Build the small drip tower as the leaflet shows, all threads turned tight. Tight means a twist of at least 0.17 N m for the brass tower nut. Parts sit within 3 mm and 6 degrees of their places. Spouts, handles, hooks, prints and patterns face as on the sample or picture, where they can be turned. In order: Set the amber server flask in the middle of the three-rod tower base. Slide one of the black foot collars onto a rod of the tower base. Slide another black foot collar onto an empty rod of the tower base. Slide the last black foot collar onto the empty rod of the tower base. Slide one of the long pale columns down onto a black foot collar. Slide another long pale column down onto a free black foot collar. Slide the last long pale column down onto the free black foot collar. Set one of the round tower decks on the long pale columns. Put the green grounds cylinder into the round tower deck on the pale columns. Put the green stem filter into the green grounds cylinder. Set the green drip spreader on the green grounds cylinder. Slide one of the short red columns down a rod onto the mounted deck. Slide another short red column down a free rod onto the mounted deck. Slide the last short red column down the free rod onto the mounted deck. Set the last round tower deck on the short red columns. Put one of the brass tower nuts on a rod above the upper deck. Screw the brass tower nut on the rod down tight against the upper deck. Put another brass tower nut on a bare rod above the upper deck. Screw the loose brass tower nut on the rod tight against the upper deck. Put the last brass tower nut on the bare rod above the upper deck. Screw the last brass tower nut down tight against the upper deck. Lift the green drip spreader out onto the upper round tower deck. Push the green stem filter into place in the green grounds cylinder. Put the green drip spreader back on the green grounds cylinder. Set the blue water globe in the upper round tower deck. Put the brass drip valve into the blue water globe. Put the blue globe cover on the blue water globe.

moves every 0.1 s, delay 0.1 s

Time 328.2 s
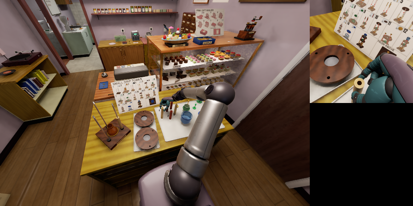C545 R519663398466588467430500571012t515527624i515565626m506544574r490541566l479539559e566566327

Rt500501500i501496499
Rt500508498i501491497m500500499r500500499l500500499
Rt501515496i502486495m500500497r500500497l500500497
Rt502519494i503483494l501500497
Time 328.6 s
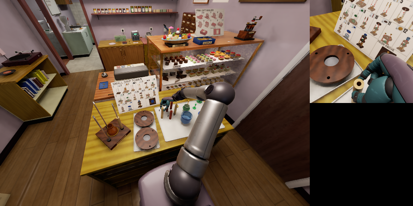C545 R519663398466588467430500571009t515528625i516561626m506544574r490541566l479539559e566566327

R500498499m500500497r500500497
R500494499t502518494i503482493m500500497r500500497l501501498
R500487499m500500497l501500498
R499478499t502515496i502484495m500500497r500500497l500500498
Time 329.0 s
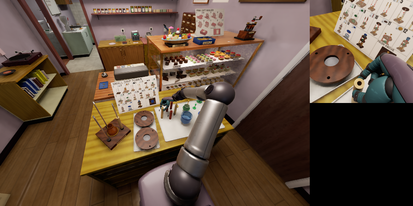C545 R519663397466588467430500571007t515530624i517561626m506544571r490541562l479540556e566566327

R497470497t501509498i500489497m500500497l500500498
R492461495t502508498i500491497m500500497r500501497l500500498
R486455491i500491497m500500497l500501498
R478449486m500500497
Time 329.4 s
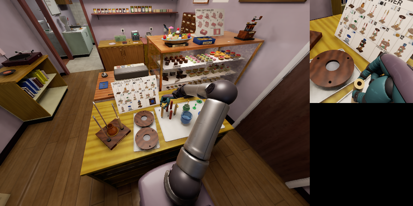C545 R518654397466588467430500571008t515529624i516560626m506544567r490541559l479540553e564562323

R471447481t501510498r500501499
R466446478
R462447475
R459449473
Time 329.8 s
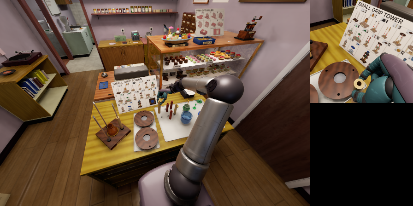C545 R508635391466588467430500571009t516529625i516560626m506544564r490542557l478541552e555549311

R458450472
R456452470
R456453470
R455454470
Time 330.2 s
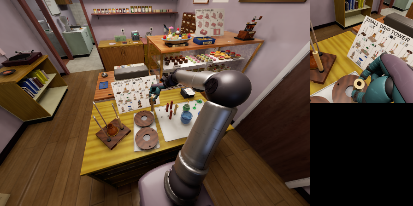C545 R496620383467588467430500571009t516529625i516560626m506544564r490542557l478541552e549542302

R455455470
R454456469500500500500
R453456469
R453457469
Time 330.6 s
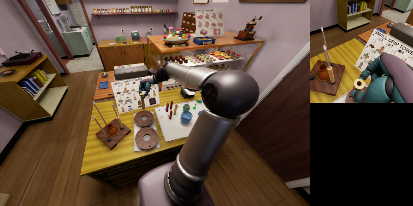C545 R481605374467588467430500571009t516529625i516560626m506544564r490542557l478541552e540536291

R452458469
R451460469500500500500
R450462469
R449464469
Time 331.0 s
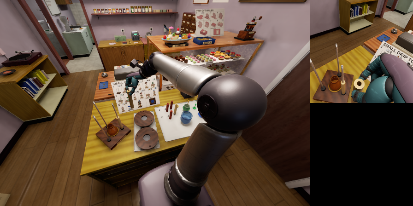C545 R464591363467589467430500571009t516529625i516560626m506544564r490542557l478541552e535534281

R447465470
R446468470
R444472470
R443479471
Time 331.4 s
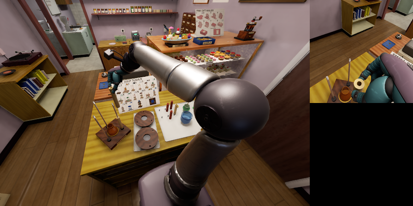C545 R446579354467589467430500571009t516529625i516560626m506544564r490542557l478541552e532533278

R443485473
R448495476
R456505480
R468513485500500501500
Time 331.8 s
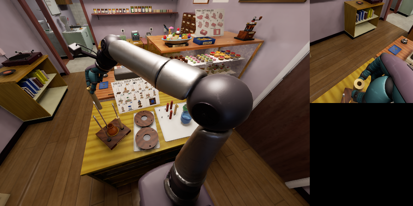C545 R425574344467589467430500571009t516529625i516560626m506544564r490542557l478541552e529534285

R480518490
R490518495
R497515497t499510497m500501500l500501499
hold
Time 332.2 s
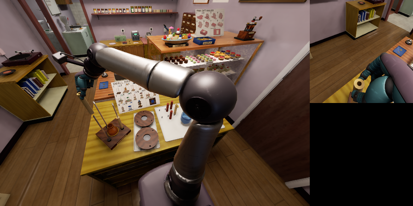C545 R417580341467588467430500571009t516529625i516560626m506544564r490542557l478541552e527535288

hold
hold
hold
Rt502509498
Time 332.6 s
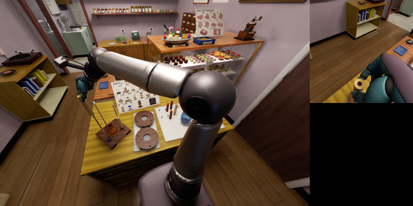C545 R417581340467588467430500571009t514529624i516561626m506545564r490542557l478542551e527535288

hold
R503499500
R504499500
hold
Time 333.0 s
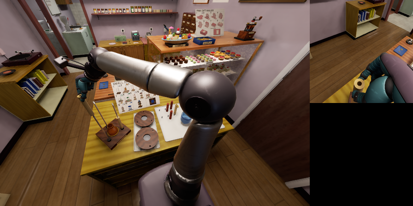C545 R417581340467588467430500571009t515529624i516561626m506545564r490542557l478542551e527535287

hold
hold
R501501499
R501503499
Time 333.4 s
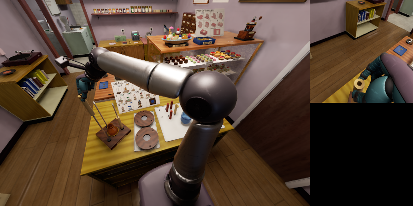C545 R417581341467588467430500571009t515529624i516561626m506545564r490542557l478542551e528535287

R501506499
R501508499
R501511499500500501500
R502514499
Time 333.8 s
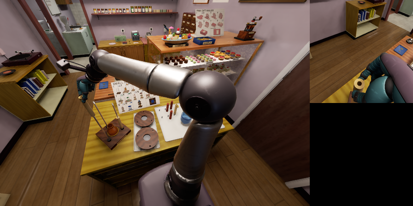C545 R417583341467588467430500571009t515529624i516561626m506545564r490542557l478542551e528535288

R502520499
R502526499
R502534499
R502540500
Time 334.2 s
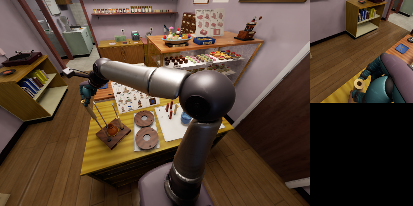C545 R417591340466588467430499571009t515529624i516561626m506545564r490542557l478542551e528535288

R502544500
R502545500
R502546499
R502546499
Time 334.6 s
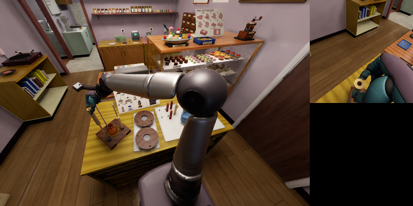C545 R417606341466588467430500571009t515529624i516561626m506545564r490542557l478542551e527536292

R502546499
R502546499
R502546499
R501546499
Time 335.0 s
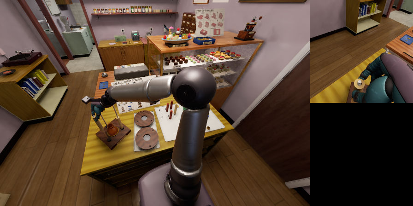C545 R417622341466588467430499571009t515529624i516561626m506545564r490542557l478542551e526539299

R501546499
R502546499
R502545499
R502543499
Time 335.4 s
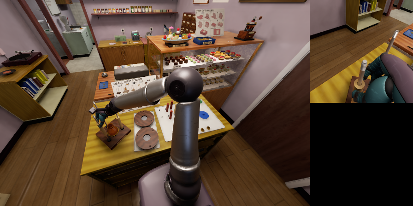C545 R417638340466588467430500571009t515529624i516561626m506545564r490542557l478542551e523543309

R501538499
R501532499
R502523499
R502515499t501507498i501494498
